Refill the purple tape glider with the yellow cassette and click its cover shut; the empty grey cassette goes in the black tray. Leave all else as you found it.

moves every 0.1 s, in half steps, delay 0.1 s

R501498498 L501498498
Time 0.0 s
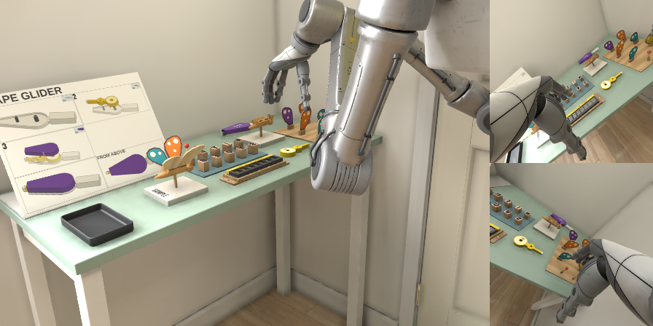C520 R582577595500600500439500580104t509490633i525612635m507613635r489613631e660580545 L525566536500600500561500420104t509510633i525388635m506387635r489387631e542581461

R501496498 L501500498
R501490498e499492502 Le502494492
R501482498e500482500 Le503488482
R501474498e500474500 Le505480476
R501470496e500470500 L501500496e506478471
R501464496e500464500 Le507472467
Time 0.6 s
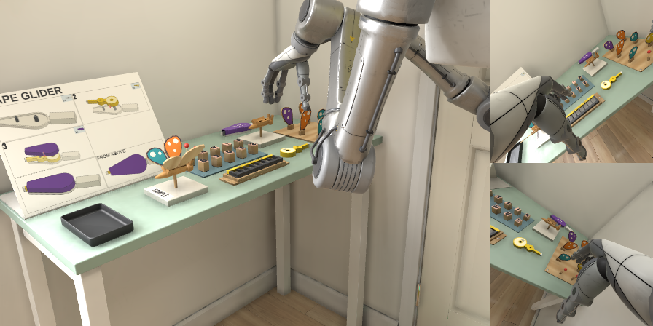C520 R582574595500600500439500580104t509490633i525612635m507613635r489613631e659577545 L525566536500600500561500420104t509510633i525388635m506387635r489387631e542579458

R501460498e500460500 Le507468467
R501458498e499458502 Le510466465
R501458498e499460502 Le509466467
R501460498e498460499 Le509466469
R501462498e498464499 L501498498e506468473
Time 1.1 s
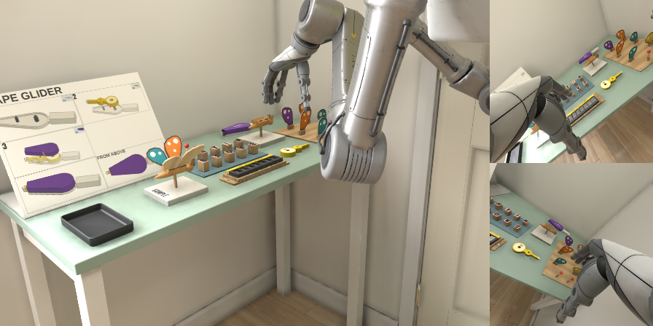C520 R582564595500600500439500580104t509490633i525612635m507613635r489613631e660566545 L525566536500600499561499420104t509510633i525388635m506387635r489387631e545571450

R501468498e499468502 Le504472478
R501474498e499474502 L501498498e504476485
R501480498e499482502 Le503484488
R501488498e498490501
hold
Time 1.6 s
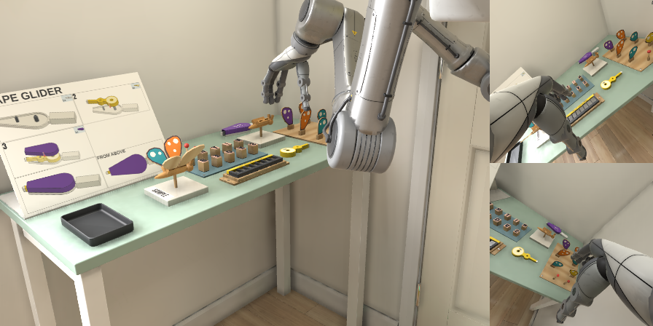C520 R582557595500600500439500580104t509490633i525612635m507613635r489613631e660559545 L525566536500600500561500420104t509510633i525388635m506387635r489387631e546564444

hold
L501496498
hold
hold
B502502498
B510506492
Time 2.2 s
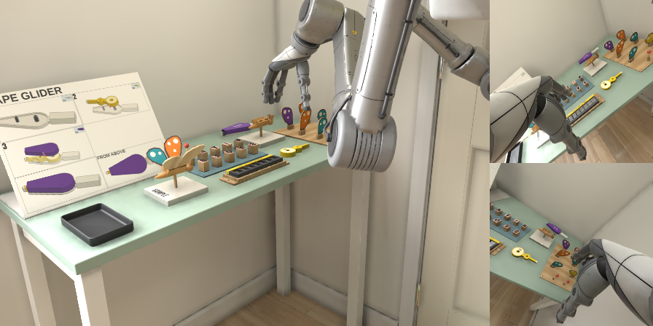C520 R582556595500600500439500580104t509490633i525612635m507613635r489613631e659559545 L525566536500600500561500420104t509510633i525388635m506387635r489387631e546564444

B520513484
B531520476
B540525468
B548529462
B553532458
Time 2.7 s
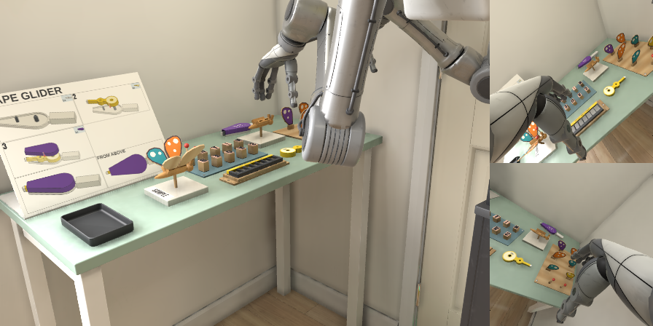C520 R578556602500600500445500584104t509490633i525612635m507613635r489613631e651558547 L517566547500600500555500417104t509510633i525388635m506387635r489387631e532564454

B556534456
B556534456
B554533457
B550530461
B544527466
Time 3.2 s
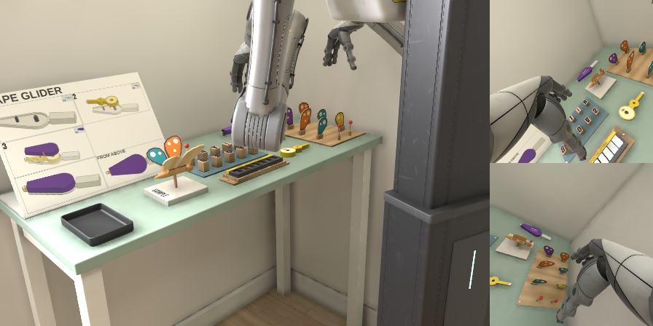C520 R570556619500600500457500590104t509490633i525612635m507613635r489613631e635559554 L503566573500600500543500410104t509510633i525388635m506387635r489387631e502564481

B534522473
B524516480
B514508489
hold
hold
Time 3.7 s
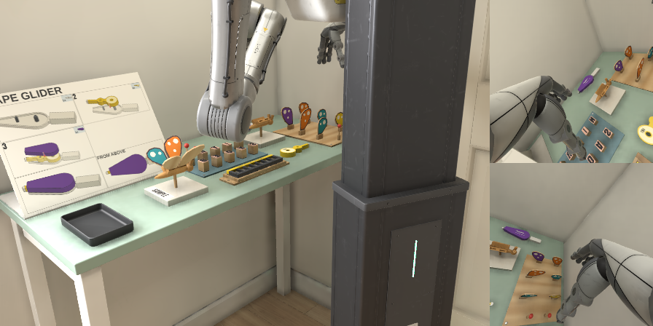C520 R566556631500600500467500594104t509490633i525612635m507613635r489613631e625559559 L494566593500600500533499406104t509510633i525388635m506387635r489387631e487564498

hold
hold
hold
hold
hold
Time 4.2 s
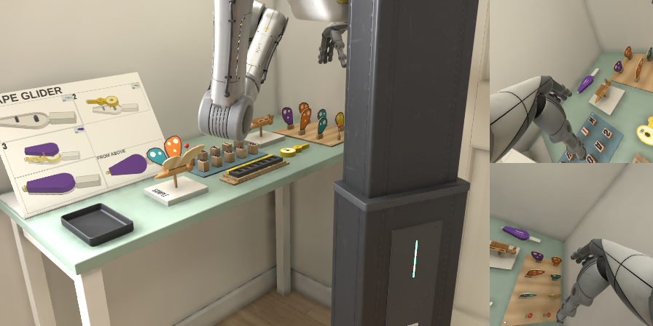C520 R567556631500600500467500594104t509490633i525612635m507613635r489613631e625559560 L495566593500600500533500406104t509510633i525388635m506387635r489387631e486564499

hold
E502501
E518512
E546531
E581554
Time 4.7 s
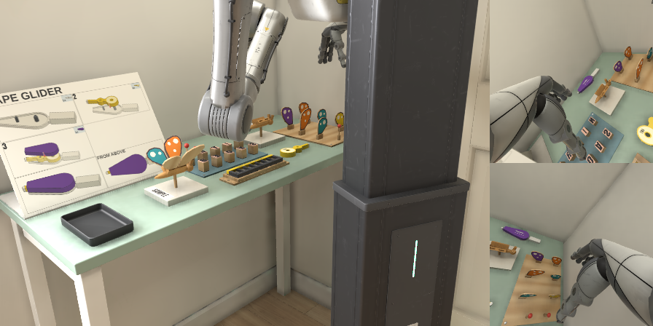C520 R567556631500600500467500594104t509490633i525612635m507613635r489613631e625559560 L495566593500600500533500406104t509510633i525388635m506387635r489387631e486564499

E611574
E628585
E629586
E613575
E582554
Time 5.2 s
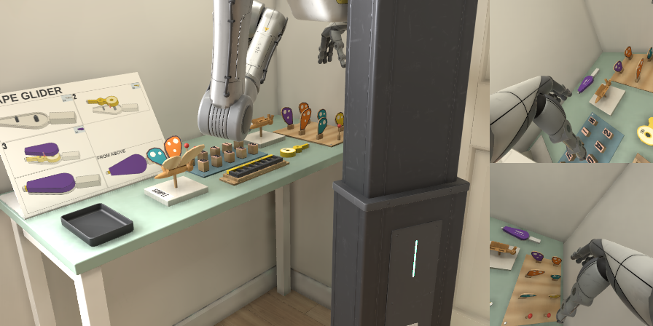C520 R567556631500600500467500594104t509490633i525612635m507613635r489613631e625559560 L495566593500600500533500406104t509510633i525388635m506387635r489387631e486564499

hold
hold
hold
hold
hold
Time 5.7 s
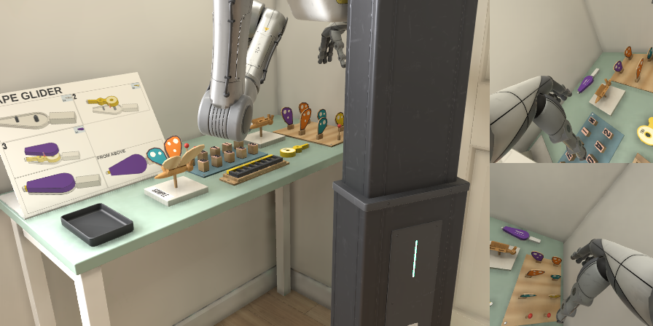C520 R567556631500600500467500594104t509490633i525612635m507613635r489613631e625559560 L495566593500600500533500406104t509510633i525388635m506387635r489387631e486564499

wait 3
Lr500507501
Lr499535497
Li501500500r499565471
Lr500557448
Lr500530447
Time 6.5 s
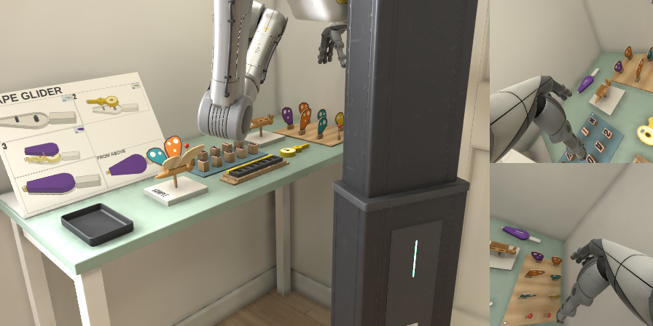C520 R567556631500600500467500594104t509490633i525612635m507613635r489613631e625559560 L495566593500600500533500406104t509510633i525388635m506387635r489441615e486564499

Lr501506473
Lr501501493
Lr501500496
hold
Rr500493501
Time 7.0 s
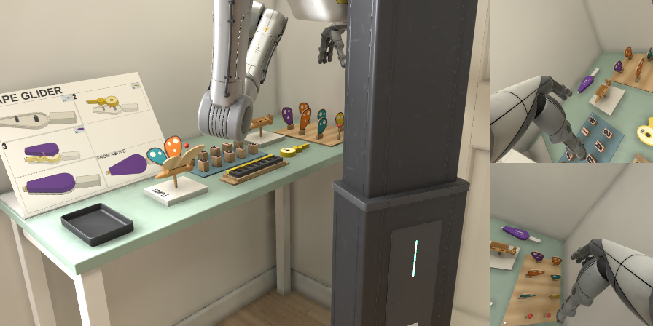C520 R567556631500600500467500594104t509490633i525612635m507613635r489613631e625559560 L495566593500600500533500406104t509510633i526388635m506387635r489457574e486564499

Rr499465497
Ri501500500r500435471
Rr500443448
Rr503471447
Rr501494473
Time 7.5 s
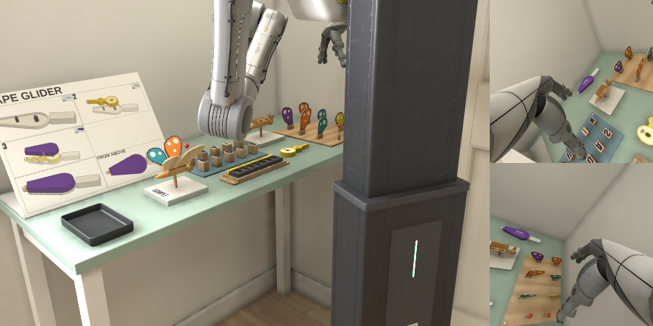C520 R567556631500600500467500594104t509490633i526612635m507613635r489545591e625559560 L495566593500600500533500406104t509510633i526388635m506387635r490457572e486564499

Rr501499492
Rr500500496
R490502501500496500500t501505501i500496501m500497500r500500496 L497502508500498500500t501495501i500504501m500503500e490498510
R469510505500490500500t501508501i500493501m500493500 L494510528500496500500t501492501i500507501m500507500e471492525
R443520511500482500500t502511500i500491500m500490500 L488518551500492500500t502489500i500510500m500510500e450486543
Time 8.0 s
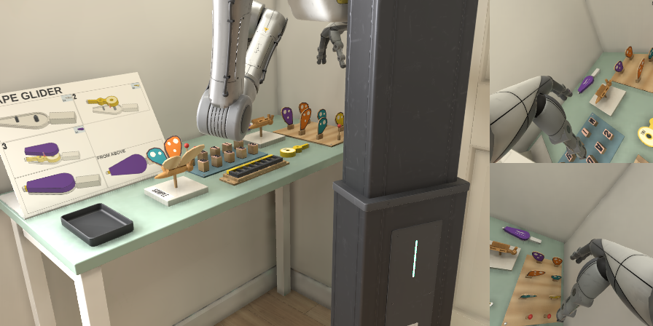C520 R565557632500600500465500594101t509493634i526609636m507611635r489543572e625558560 L495566594500600500534500406101t509507634i526390636m506389635r490457572e486564499

R419528517500474500500t502510500i500490499m500490500 L481526575500488500500t502490500i500510500m500510500e443478561
R406532527501466501500t502509500i500491499m500490500 L478530589501486499500t502491500i500510499m500510500e441472571
R405534537501464501500t502509500i500490500m500490500 L477532594501486499500t502491500i500510500m500511500e462472573
R409532547501464501500t502510500i500490500m500489500 L479534596503486500500t501495500i500504500m500510500e488476571
R414528555500464503500t501504500i500494500m500490500 L484534596503486500500t501496500i500504500m500505500e485470573
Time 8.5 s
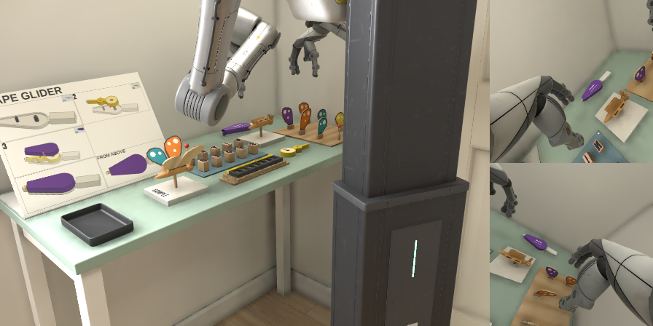C520 R544565639501600499442501581069t512509634i526593635m506595635r489543572e618556568 L489574616500600499544499410069t512492634i526407635m506406635r490457572e473558515

R418526565501464504500t501504500i500495500m500495500 L486538595503486500500t500498500i500501500m500501500e485466576
R421524571501464504500i500498500m500499500 L487542593503486500500t501485499i499508500m500506499r500500498e483460578
R425528572503464503500t501515499i499492500m500495499r500501498 L494546592503486500500t500499500i500502500m500502500r500500499e497460578
R431536573503464503500t500501500i500499500m500499500r500500499 L499552588503484500500t500492500i500505500m500505500e505456579
R440552564503466503500t500504500i500497500m500497500 L507558579503484500500t499505501i501498500m500498501r500500501e524460574
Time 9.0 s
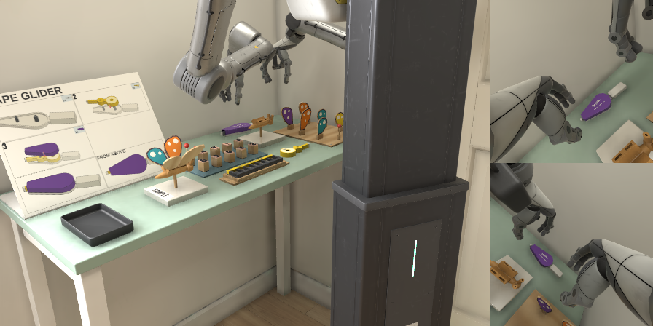C520 R523574657501600499418501558048t514520634i525584635m506585635r489544571e608546586 L486586641500600498556499417055t513484634i525412636m506412635r490457571e471549535

R453570552503466503500t499495500i500503500m500501500r500500501 L512562572504486501500t499504500i500499500e544466569
R468586533503470503500 L515560555504488499500t499505500i500498500
R486594514501476504500i500502500 L511552531503492500500
R496588501503480503500 L505538511503496500500
R501568496503486503500
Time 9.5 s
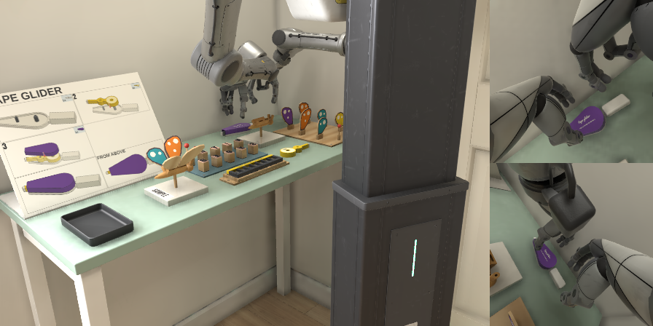C520 R513595667500600499406501534054t513516634i525586635m506586635r489544571e597536596 L488602656500600499564499423060t512487634i526411636m506411636r490457571e480541551

R501542496501492501500 L501502496
R501520496
R500504497
R501500499
R501498499
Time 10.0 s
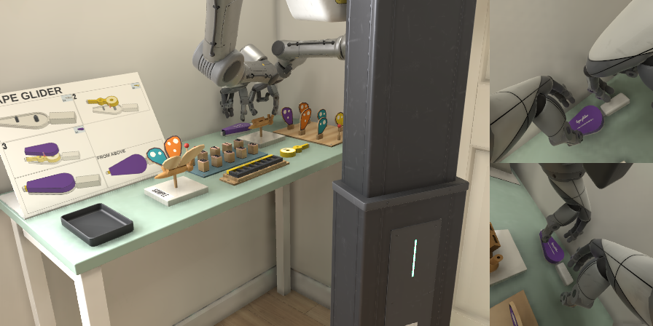C520 R513603667500600500404500529054t513516634i525586635m506586635r489544571e593535596 L488603656500600500564500424060t512487634i526411636m506411636r490457571e481541551

hold
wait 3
R500496494 L501496496
hold
R501496496
hold
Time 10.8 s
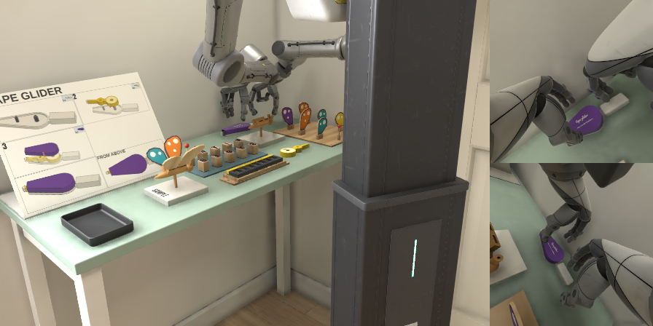C520 R513603667500600500404500529054t513516634i525586635m506586635r489544571e593536596 L488603656500600500564500423060t512487634i526411636m506411636r490457571e481541551

hold
R501512496 L500516497
R502528493 L501534496
R502532493 L501538496
R501524496 L499532496t500498500i500502500m500502500
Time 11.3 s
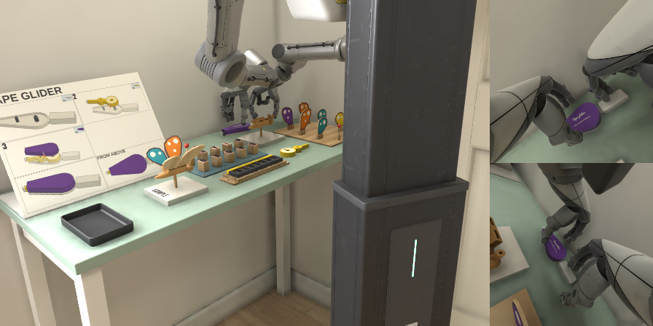C520 R514607667500600500404500529054t513516634i525586635m506586635r489544571e593536596 L489608656500600500564500424060t512487634i526411636m506411636r490457571e483541551

R500518497 L500528497t501494500i500505500m500506500
R500514497 L500522497
R501514496 L500512497i500505500m500506500
R504520496m500501501 Lt500501500i500505500m500506500
Li500505500m500506500
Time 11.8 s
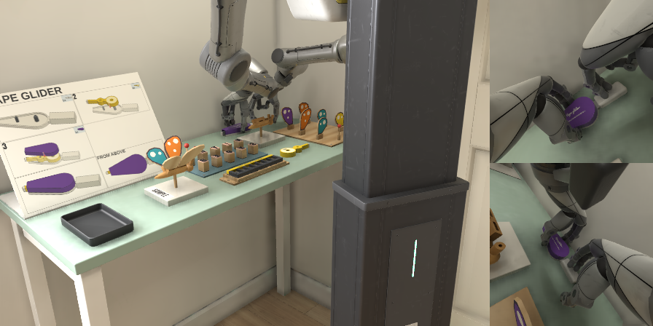C520 R513611667498600500404498529053t513516634i525585635m506585634r489544571e590535596 L488614655500600500564500424049t513482634i526417636m506418636r490457571e486541552

Rm501502501 Li500501500m500506500
Ri500503501 Lm500503500
Lt501488499i499506499m500505498r500500499
Ri500504501m500504502 Lt502476496i499513498m500510496r500500497
Lt503468492i498517496m500515494
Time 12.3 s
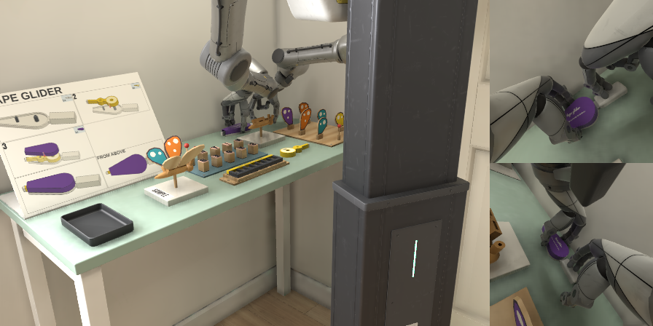C520 R513611667497600501404497529052t513516634i526584635m507584634r489544571e590535596 L488614655500600500564500424044t513481634i525419636m506423636r490457571e486541552

Ri500505501 Lt502470492r500500497
Rm500505502 Lt503468491i498518496m500517494r500500497
Ri500506501 L500492500t502469491i499518496r500500497
Ri500506502 L501486501t502469491r500500497
Rm500506503 L501482501t502469491m499517494r500500497
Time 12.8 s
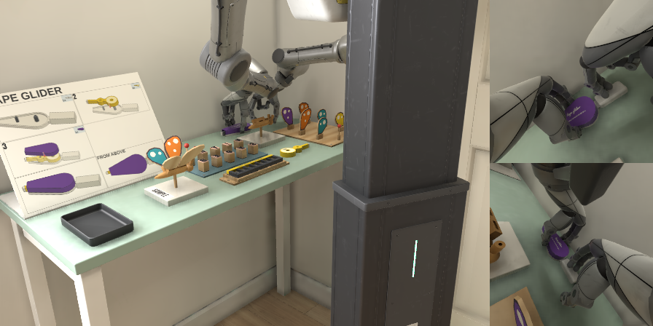C520 R513611667497600501404497529053t513516634i526585635m507585635r489544571e590535596 L488613655500600500564500424042t514480634i526420635m507423635r490456566e486541552

L500484500t502469491r500499497
Ri500506501 L499484499t502468491r500499497
L499482499t503468491
Ri500506500 L497486500t503468491r500499498
Rm500505501 L499494501t503468491
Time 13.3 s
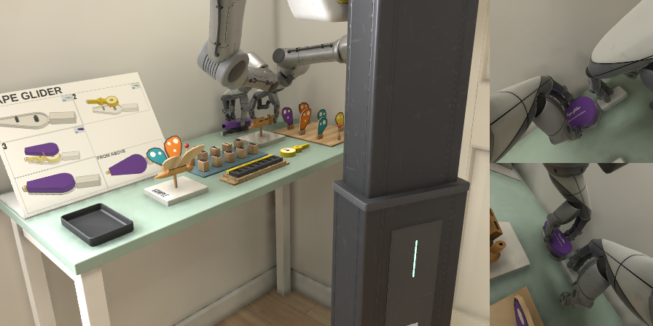C520 R513610667497600501404497529053t513516634i526585636m507586636r489544571e590535596 L488608655500600500564500424042t514480634i526420635m507424635r490455562e484541551

Lt503468491r499498499
Lt503468491
Ri500507500 Lt503468491
Lt503468491
Lt503468491
Rm500505502 Lt503468491
Lt503468491
Ri499507500 L497502500t503468491
Lt503468491
Lt503468491
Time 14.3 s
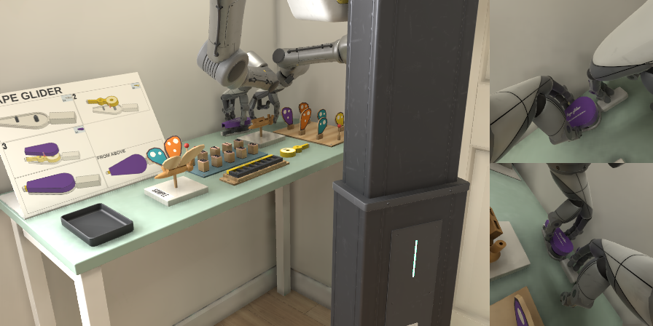C520 R513611667497600501404497529054t513516634i525587635m507586635r489544571e590535596 L488608655500600500564500424042t514480634i526420635m507424635r489453560e484541551

Rm500506502 Lt503468491
Ri500504500 Lt503468491
R503506494497504494500t499496500i500507500m500510502 L497488497t503468491
R503482494497512494500m500511502 L496466490t503468491e479502493
R501446499497520494500i501504500m500511502 L492440477500498500500t503468491e465506481
R503410506499526496500i501497500m500502500 L486418457500494500500t503468491e459512470
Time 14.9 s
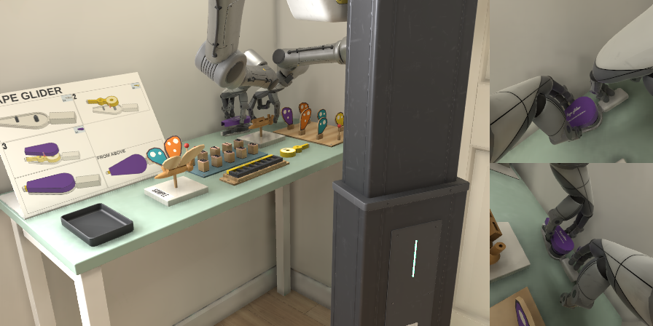C520 R514610667498600500405498532064t512513634i525594635m507593636r489544571e592537595 L488606655500600500564500423042t514480634i526420635m507424635r489453560e482542550

R510390510500528497500i500495500m500495499e527498507 L480414436500490500500t503468491e461518460
R512388516500530500500m500493498e520490514 L472430416500484500500t503468491e455518451
R514390526500530500500m500495499 L462462409499478501500t503468491e460520444
R512394530500530500500i500499500 L452494405497472500500t503468491e471526439
R511408526499526499500 L443522410497468500500t503468491e485528439
